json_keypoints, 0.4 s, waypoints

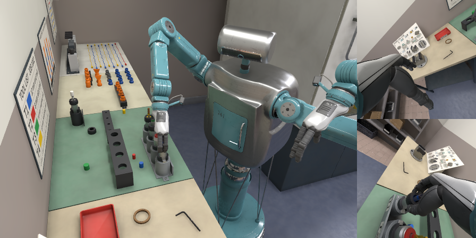R 498 -29 986, 0 0 -100, 63 78 0, 34, tips 15 22 124, 24 71 125, 6 71 126. L 339 412 1181, 0 0 -100, -100 0 0, 96, tips 15 12 123, 21 -106 124, 4 -106 125. Base. Camera 980 618 1604, -56 -65 -52, -77 63 4
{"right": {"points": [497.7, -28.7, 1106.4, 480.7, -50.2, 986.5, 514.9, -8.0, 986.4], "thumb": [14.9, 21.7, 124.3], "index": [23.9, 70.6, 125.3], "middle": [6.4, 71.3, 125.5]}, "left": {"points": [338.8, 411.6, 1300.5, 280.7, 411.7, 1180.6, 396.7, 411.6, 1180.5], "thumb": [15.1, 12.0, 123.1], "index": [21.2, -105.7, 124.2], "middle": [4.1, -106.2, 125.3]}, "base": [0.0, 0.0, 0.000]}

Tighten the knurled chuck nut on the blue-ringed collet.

{"right": {"points": [498.2, -29.7, 1106.5, 481.5, -40.8, 986.6, 515.0, -19.6, 986.5], "thumb": [16.0, 35.8, 121.3], "index": [22.8, 64.7, 124.4], "middle": [6.6, 65.3, 123.5]}, "left": {"points": [338.9, 411.3, 1300.8, 280.8, 411.4, 1180.8, 396.8, 411.4, 1180.7]}, "base": [0.0, -0.1, 0.000]}
